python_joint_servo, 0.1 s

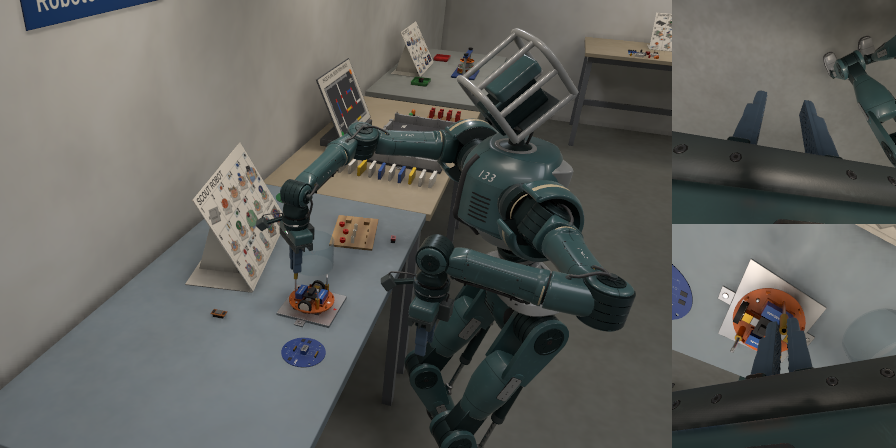R joints 97 6 -107 58 -76 80 35, 565 -29 965, 0 0 -100, 25 -97 0, 9. L joints 118 83 -112 119 -84 94 -2, 358 379 1022, -1 0 -100, -60 -80 1, 37. Torso joints 414. Base. Camera 744 1304 1819, -18 -86 -48, -98 19 4
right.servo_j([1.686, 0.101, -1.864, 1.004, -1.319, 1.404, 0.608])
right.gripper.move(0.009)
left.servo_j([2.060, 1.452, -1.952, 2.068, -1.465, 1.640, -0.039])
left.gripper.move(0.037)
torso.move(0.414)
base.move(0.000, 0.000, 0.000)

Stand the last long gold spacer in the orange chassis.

right.servo_j([1.652, 0.096, -1.877, 0.995, -1.335, 1.374, 0.607])
right.gripper.move(0.000)
